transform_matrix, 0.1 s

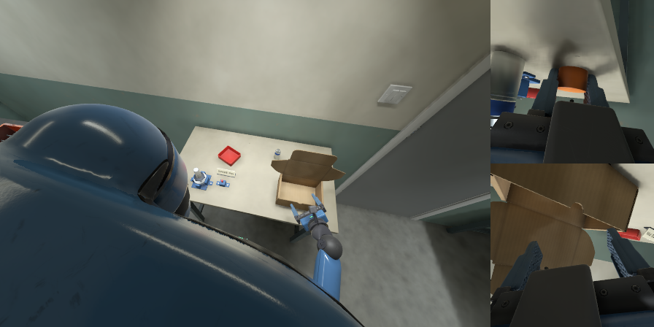R 448 -29 137, 67 54 -50, -74 52 -42, 94. L 237 632 18, 68 -16 -72, 22 97 0, 38. Base. Camera 88 40 849, 45 31 -84, 57 -82 0
right matrix: -0.034 -0.741 0.671 0.448 -0.655 0.524 0.545 -0.029 -0.755 -0.421 -0.503 0.137; gripper: 0.094
left matrix: -0.702 0.224 0.677 0.237 0.161 0.975 -0.155 0.632 -0.694 0.000 -0.720 0.018; gripper: 0.038
base: 0.000 0.000 0.000

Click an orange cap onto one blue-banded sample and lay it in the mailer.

left matrix: -0.702 0.222 0.677 0.237 0.161 0.975 -0.153 0.632 -0.694 0.001 -0.720 0.027; gripper: 0.000
